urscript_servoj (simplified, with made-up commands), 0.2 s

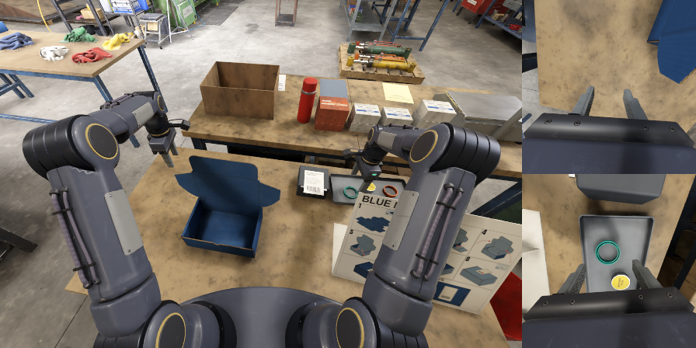R joints 10 46 -13 72 -12 57 -103, 556 -382 87, -1 0 -100, 100 0 -1, 80. L joints 3 44 -10 62 -14 71 -96, 591 324 180, 0 0 -100, -100 1 0, 50. Torso joints 527. Base. Head 0 50. Camera 51 0 737, 64 0 -77, 0 -100 0
right: servoj([0.1796, 0.8083, -0.2279, 1.2510, -0.2012, 0.9914, -1.7997])
right: rq_move(69)
left: servoj([0.0448, 0.7640, -0.1759, 1.0855, -0.2367, 1.2460, -1.6758])
left: rq_move(138)
set_torso([0.527])
set_base([0.000, 0.000, 0.0000])
set_head([-0.0017, 0.8732])

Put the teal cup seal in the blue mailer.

right: servoj([0.1857, 0.8221, -0.2272, 1.2532, -0.2012, 0.9741, -1.7996])
left: servoj([0.0447, 0.7646, -0.1759, 1.0843, -0.2366, 1.2468, -1.6758])
set_base([0.000, 0.000, 0.0003])
